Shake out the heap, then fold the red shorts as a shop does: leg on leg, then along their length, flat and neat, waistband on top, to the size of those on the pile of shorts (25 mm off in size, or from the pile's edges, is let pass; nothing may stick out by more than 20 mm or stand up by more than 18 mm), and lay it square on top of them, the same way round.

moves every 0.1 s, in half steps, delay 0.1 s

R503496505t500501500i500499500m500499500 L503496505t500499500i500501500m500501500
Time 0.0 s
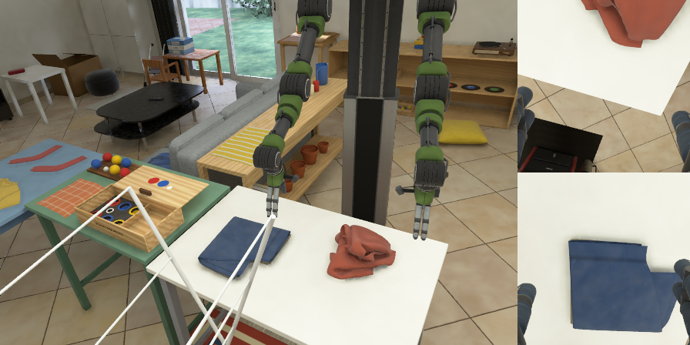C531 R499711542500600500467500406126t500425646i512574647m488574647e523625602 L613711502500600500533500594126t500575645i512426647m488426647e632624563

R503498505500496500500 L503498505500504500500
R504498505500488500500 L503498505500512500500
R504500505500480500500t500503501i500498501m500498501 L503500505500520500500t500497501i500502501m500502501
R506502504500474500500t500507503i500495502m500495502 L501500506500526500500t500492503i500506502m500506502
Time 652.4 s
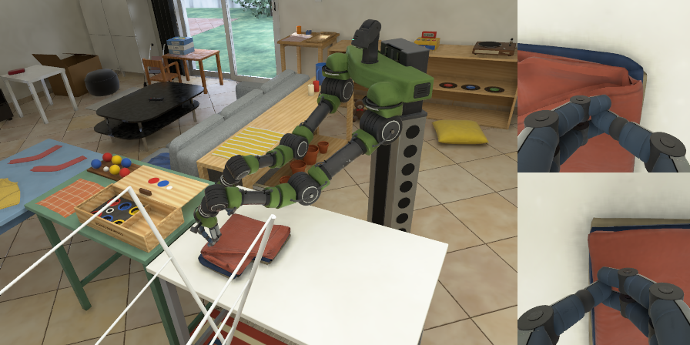C531 R447744578500600500592500462000t500500640i512502644m488502644e521703634 L432744531500600500416501554000t500498639i512498644m488498644e525707556

R496524495t500507496i500492496m500492496 L477518498t500505502i500498501m500498501
R499526498t500501500i500497499m500497499 L484522499t500507503i500496502m500496502
R500528500t500495503i500502502m500502502 L492524502
R501528502t500493503i500504502m500504502 L498528501m500497501
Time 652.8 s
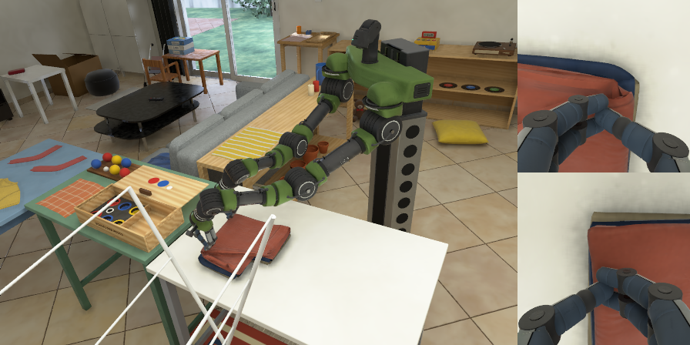C531 R446749577500600500593500462000t500499641i512503645m488503645e520701634 L428748530501600500416501554000t500502641i512495646m488495646e522700555

R502528504 L501530502
R502526504t500496502m500502501 L504530503m500499500
R502524504t500508497i500493497m500493497 L504530503t500490495i500508496m500508496
R502520504t500520489i500483491m500483491 L504526503t500479488i500517491m500517491
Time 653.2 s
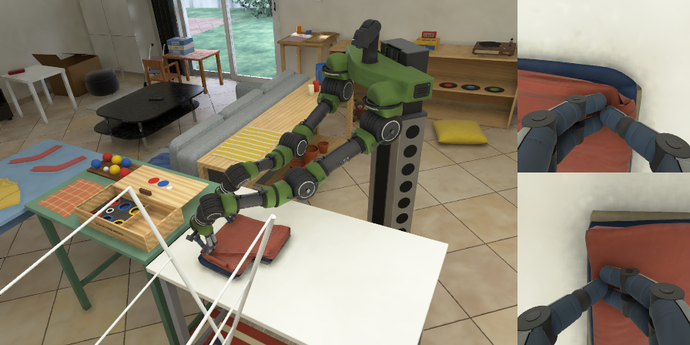C531 R446753577500600500593500462000t500496642i512505646m488504646e521701634 L427753530500600500416500554000t500504642i512494646m488494646e522701556

R502516504t500524485i500479488m500479488 L504520503t500475484i500520488m500521488
Lt500479487m500519490
Rt500519488 Li500518490
Ri500482490 Lt500482489i500517491
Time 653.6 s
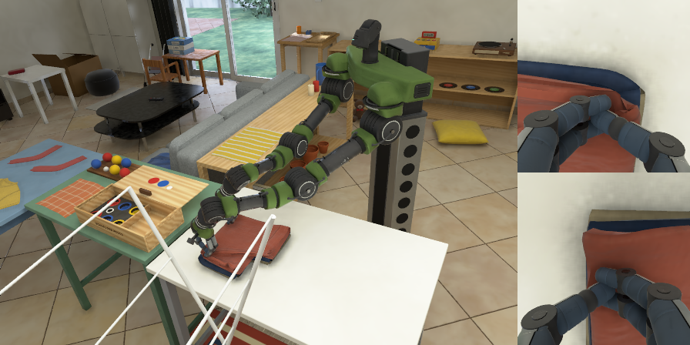C531 R446755577500600500593500462000t500502640i512501644m488501644e520701634 L428755530500600500416500554000t500497639i512498644m488498644e522701556

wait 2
Rt500519489i500481490m500482490 Lt500481488i500518490m500518490
R502506504 L502504504
R502510504t500519488 L502508504
R503514505 L502512504t500482488
R503516505 L504514503
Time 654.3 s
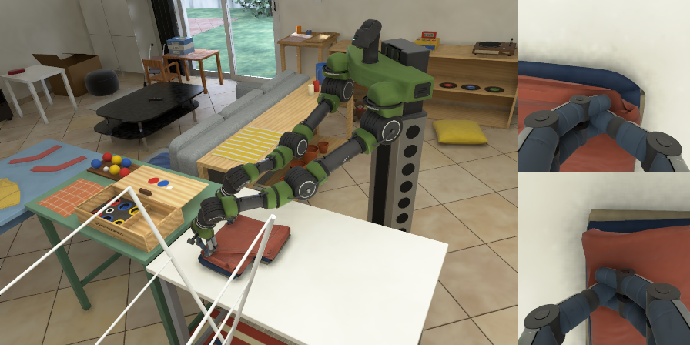C531 R446755576500600500593500462000t500503641i512501644m488501644e520701634 L427756530500600500416500554000t500496640i512498644m488498644e522701556

L504514503
R502518504 L502516504
L502516504
R500520504i500482490 L502518504m500517491
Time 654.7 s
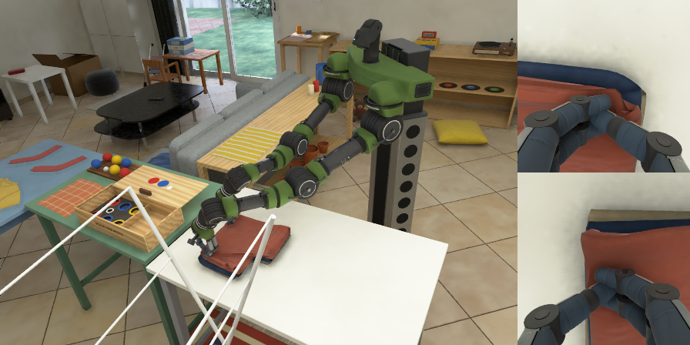C531 R446755576500600500593500462000t500503641i512500644m488500644e520701634 L428756530500600500416500554000t500496640i512498644m488499643e522700555

L502518504
L502520504
R501520506
hold
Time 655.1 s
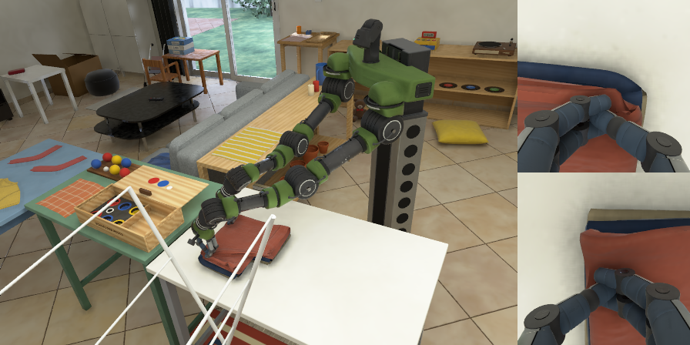C531 R446756576500600500593500462000t500503641i512500644m488500644e520700634 L428756530500600500416500554000t500496640i512498644m488499643e521699555

L500520504
hold
hold
Lm500516493
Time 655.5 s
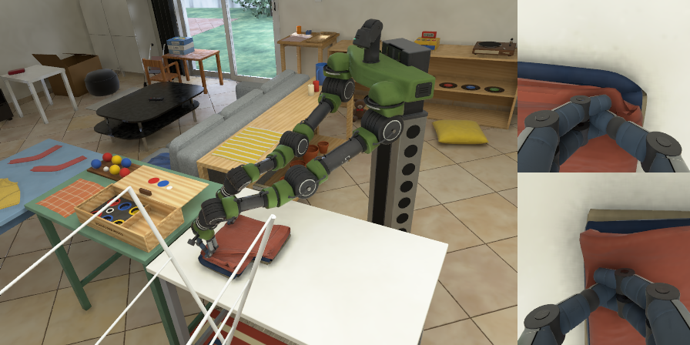C531 R446756576499600500593500462000t500503641i512500644m488500643e520700634 L428757530500600500416500554000t500496640i512498644m488499642e521699555

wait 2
L502520504
L502518504
R500512504 L502512504
R500504504 L502502504
R500494504 L500492504
R501484506 L502482504500500500500m500516492
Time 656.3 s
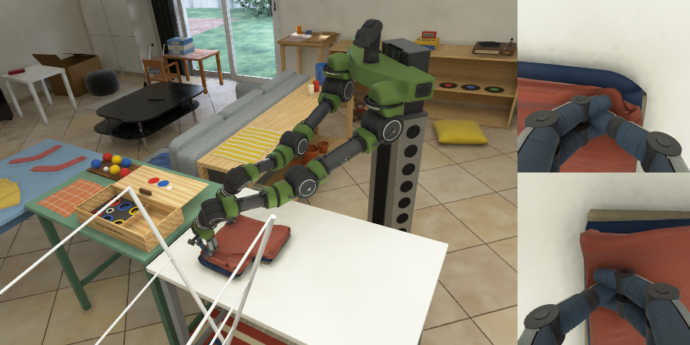C531 R446756576500600500593500462000t500503641i512500644m488500643e520700634 L428756530500600500416500554000t500496640i512498644m488499643e521699555

R501476506 L502474504
R503468507 L503464505
R506462508 L505460511
R510462513 L506460517
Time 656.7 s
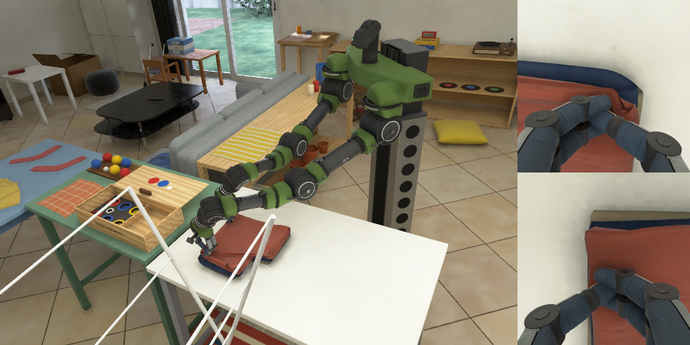C531 R445752577500600500593500462000t500503640i512500644m488500644e521702634 L427753530500600500416500554000t500496640i512498644m488499644e522701556

R514466520 L507464525
R516472525500502500500 L506468532
R516474530 L506472537
R519478531t500518488i500483490 L506476537t500483488
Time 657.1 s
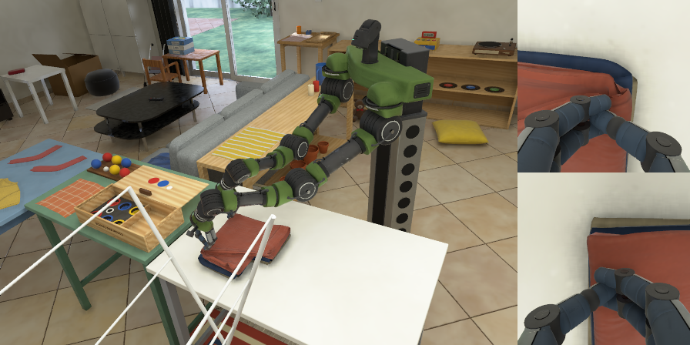C531 R447748579500600500592500462000t500503640i512500644m488500644e521705635 L428748533500600500416500554000t500496640i512498644m488499644e522703557

R518482529t500512492i500488493m500488493 L507480534t500489493i500513494m500511495
R516488525t500506496i500493497m500493497 L507486530t500494496i500508496m500506497
R511492519t500501499i500497499m500497499 L506490522t500500499i500503499m500502500
Rt500495502i500502501m500502501 Lt500506502i500498501m500497501
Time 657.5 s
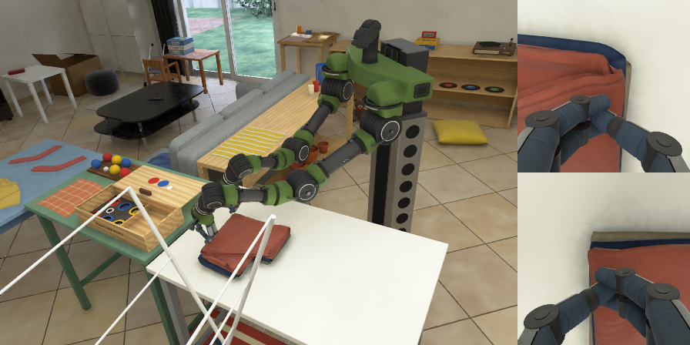C531 R450745583500600500592500461000t500502641i512501645m488501645e523711638 L428745538500600500416500554000t500497641i512497645m488498644e523706560

Rt500494502i500503501m500503501 Lt500507503i500497502m500496502
Rm500503501
Rt500495502i500502501
Ri500502501 Lm500497501
R504498503t500495502 L503498505t500506502i500498500m500496501
R507498510i500502501m500503501 L506498513
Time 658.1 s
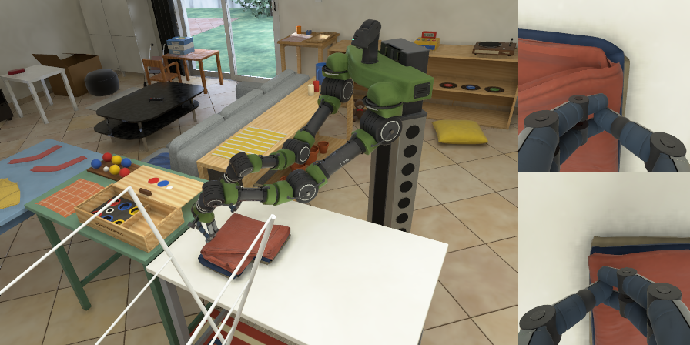C531 R450745584500600500592500461000t500499641i512503646m488503646e523712638 L429744539500600500416500554000t500500641i512495646m488497646e523707560

R510500517i500503501 L510498522
R514500525t500495502 L515498533
R519502531 L519498540t500506502
R521500536t500494502m500503501 L519498546m500495502
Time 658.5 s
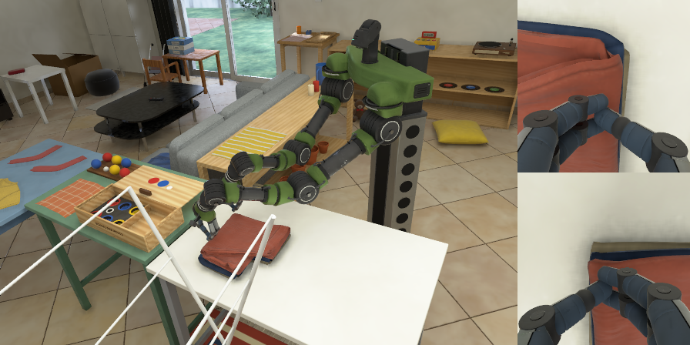C531 R451745586500600500592500461000t500499641i512503646m488503646e524714639 L430744542500600500416500554000t500500641i512496646m488497645e524709561

R526502541 L521500550i500497501
R525502544m500504501 L523500553t500506502
R528504546 L525500553
R528502546 L525500554502498499500t500494498i500505498m500505498
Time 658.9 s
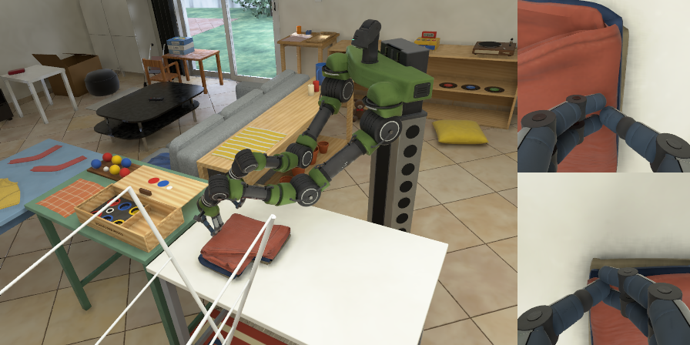C531 R455745593500600500592500461000t500495642i512505647m488506646e527722644 L433745551500600500416500554000t500506642i512493646m488492647e527716566

R528502546t500501500i500499499m500499500 L525500554t500482491i500515493m500515492
R528502546t500513494i500490495m500489495 L525502553t500475484i500521488m500522487
R527502545t500522487i500482490m500481490 L522504552t500482489i500516491m500516491
R526502541t500523486i500480489m500480489 L522514552499500498500t500491495i500509495m500509496
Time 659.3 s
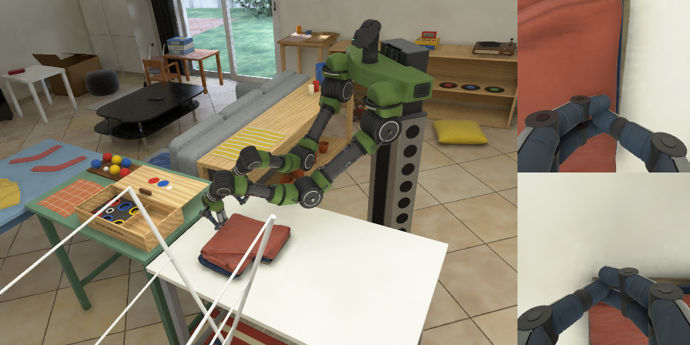C531 R459746600500600500592500461000t500499641i512502645m488503645e530728648 L437745558500600501416500554000t500498639i512498644m488498644e529722570

R522502538t500514492i500487493m500487493 L520522548t500497499i500504499m500504499
R520502533t500506497i500493497m500493497 L518532538t500503502i500499501m500499501
R515500526t500501500i500498499m500498499 L513536527t500507503i500496502m500496502
R510500517t500495502i500503501m500503501 L510540517
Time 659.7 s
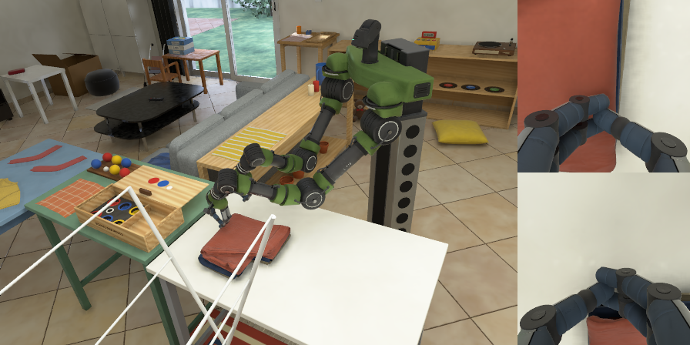C531 R463746605500600500592500461000t500500641i512502645m488502645e532732651 L440749565501600500416501554000t500500641i512496646m488495646e532726574

Rt500494503i500503502m500503502 L507538510m500497501
Rt500494502i500503501m500503501 L505536506t500502501i500499500m500499500
Ri500502501m500502501 L502530504t500489495i500509495m500510495
Rt500497501 Lt500479488i500517491m500518490
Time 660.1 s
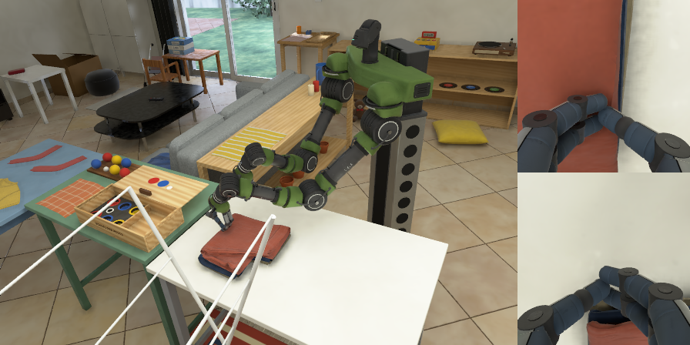C531 R463746606500600500592500461000t500495642i512505647m488506647e533733652 L440755566501600500416501554000t500502641i512495645m488494646e534728575

Rt500501500i500499499m500499499 Lt500477485i500520489m500520488
Rt500513494i500489495m500489495 Lt500480487m500519490
Rt500522487i500481490m500481490 L501502502
Rt500523486i500480489m500480489 L501484502t500482489
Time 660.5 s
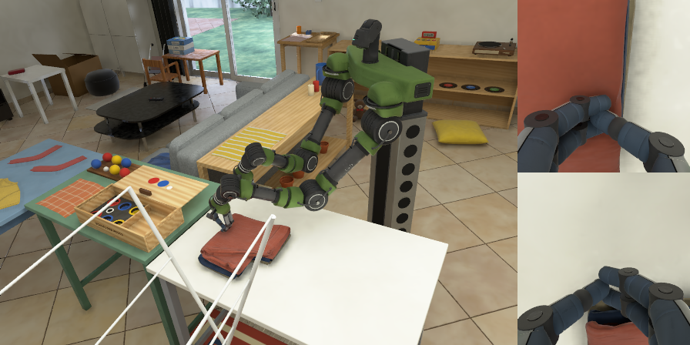C531 R463746606500600500592500461000t500498641i512503646m488503645e533733652 L440756566501600500416501554000t500497639i512498644m488497644e534729575

Rt500514492i500487493m500487493 L501468502m500518491
Rt500507496i500493496m500493496 L500458500
Rt500501500i500498499m500498499 L497456495t500482488i500518490m500519490
Rt500495502i500502501m500502501 L493462486
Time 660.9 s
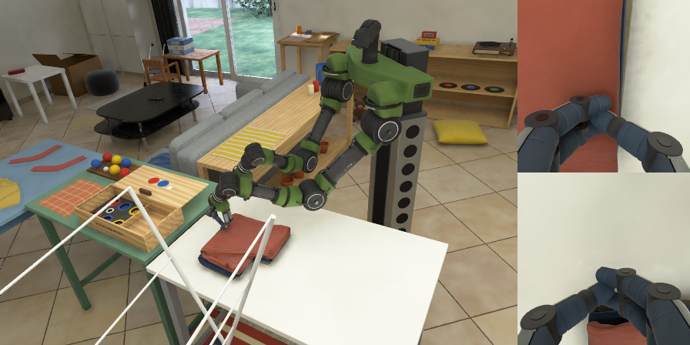C531 R463746606500600500592500461000t500500640i512502645m488502645e533733652 L440751565501600500416501554000t500496640i512498644m488498645e533727574

Rt500494503i500503502m500503502 L488470475
L484482466
L481492460
L481502460t500486491i500515492m500515492
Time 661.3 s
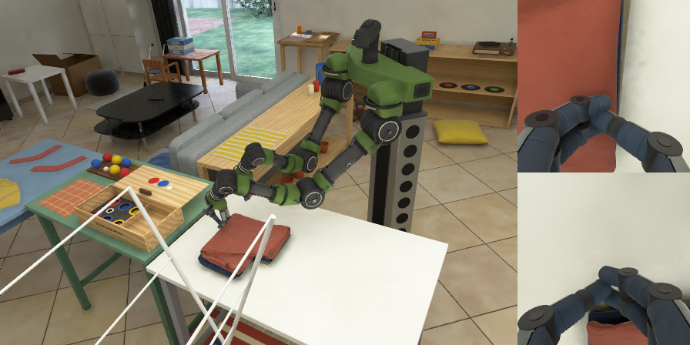C531 R463746606500600500592500461000t500498642i512504647m488504647e533733652 L438748561501600500416501554000t500496640i512498644m488498645e531724572

Ri500501500 L484510466t500491495i500511495m500510495
Rt500497501m500501500 L488516475t500497498i500506498m500506497
L493524486t500502501i500501500m500501500
L497532495t500506503i500498501m500497501
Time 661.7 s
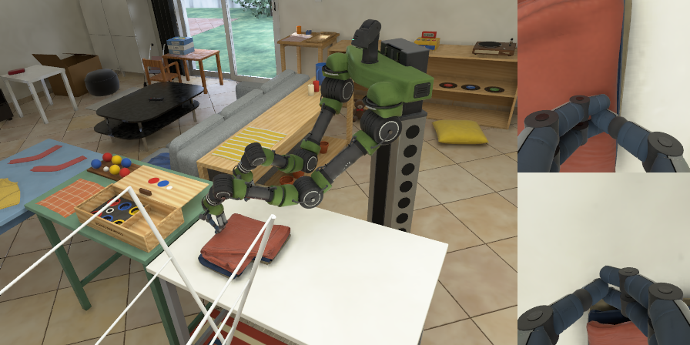C531 R463746605500600500592500461000t500495643i512505647m488505647e533733652 L435750556501600500416501554000t500498641i512497645m488497645e529721569

Rt500506497i500495497m500494497 L499538498t500506503i500498501
Rt500517490i500486492m500485492 L501536502t500498499i500504498m500504498
Rt500524484i500480488m500479488 L501528502t500487492i500513493m500513493
Rt500516491i500486493m500486493 Lt500479486i500520489m500520489
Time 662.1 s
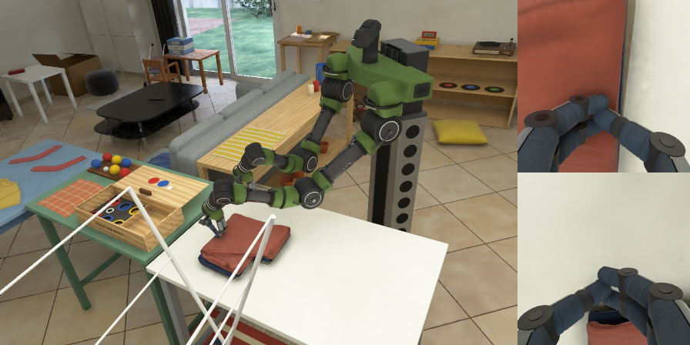C531 R463746606500600500592500461000t500501640i512502644m488501645e533733652 L435755555501600500416501554000t500498641i512497645m488497645e530722569

Rt500507497i500493497m500493497
Rt500501500i500498500m500498499 Lt500482488
Rt500495502i500502501m500503501 L503502501t500482488
Rt500494503i500503502m500503502 L504484503
Rt500495502 L503468501
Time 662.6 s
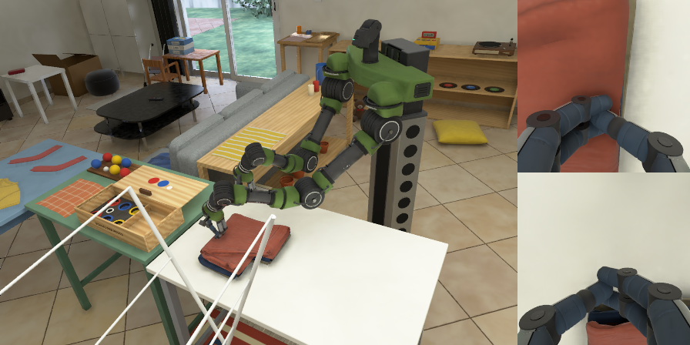C531 R463746606500600500592500461000t500498641i512503646m488503646e533733652 L435756555501600500416500554000t500496640i512499644m488499644e530722569

Ri500502501m500502501 L500458500
L497454495
L494462487
Rt500500501i500499499m500499499 L489470476
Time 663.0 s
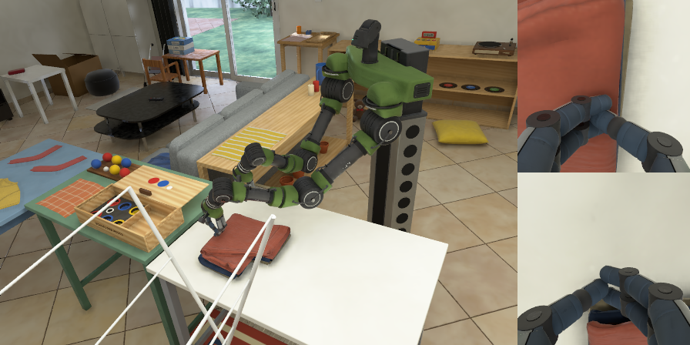C531 R463746605500600500592500461000t500495642i512505647m488505647e533733652 L434750555501600500416501554000t500496640i512499644m488498644e528720568

Rt500512495i500490495m500490495 L485484467
Rt500522487i500481490m500481490 L481492460
Ri500482490m500482490 L481500460t500485491i500515492m500515492
Rt500511493i500489494m500489494 L484508466t500491495i500510495m500510495
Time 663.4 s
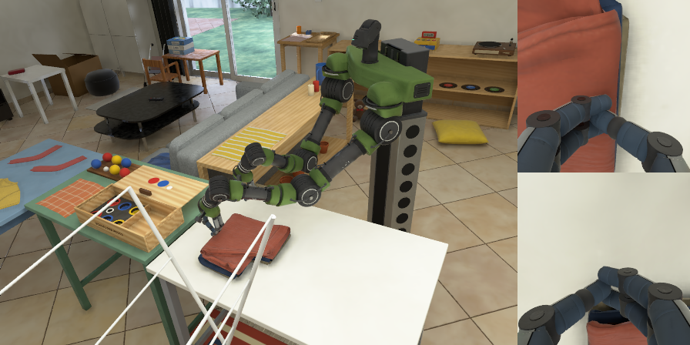C531 R463746605500600500592500461000t500501640i512502645m488502645e533733652 L432748550501600500416501554000t500496640i512499644m488498644e525714565

Rt500504498i500495498m500495498 L488516475t500497498i500505498m500505498
Rt500498501i500500501m500500501 L492524484t500502501i500501500m500501500
Rt500494503i500503502m500503502 L497534493t500506502i500497501m500497501
Rt500495502i500503501m500503501 L499538498t500506502i500497501m500497501
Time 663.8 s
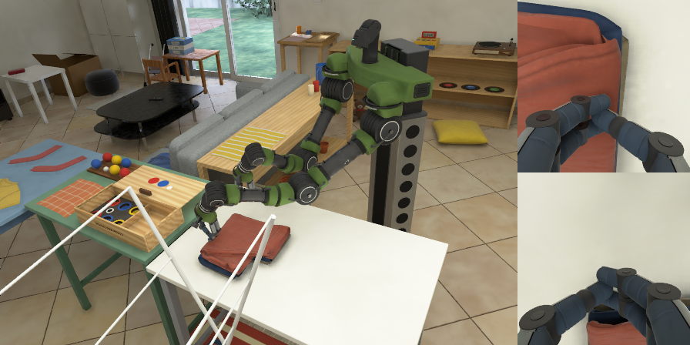C531 R463746605500600500592500461000t500499641i512503646m488503646e533733652 L430751545501600500416501554000t500499641i512497646m488497646e524712564

L503536501t500498499i500503498m500503498
L504526503t500487493i500512493m500512493
L504516503t500479487i500519489m500519489
Rt500500501i500499499m500499499
